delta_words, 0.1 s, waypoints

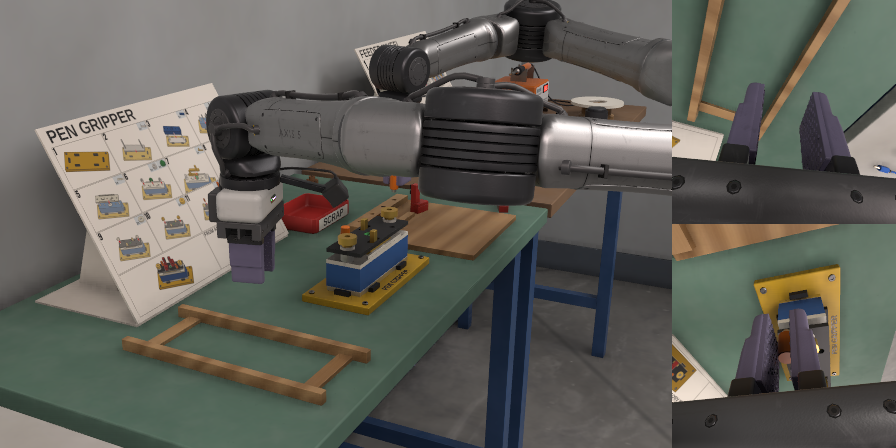R 99 378 1364, 0 100 0, 88 0 -48, 12. L -101 379 963, 0 100 0, -22 0 -98, 31. Base. Camera 518, 0 32 95, 100 0 0

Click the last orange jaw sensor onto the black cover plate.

R left 5 near 30 cw 36 close 5 L right 1 up 1 near 1 tipaway 0 B500500500
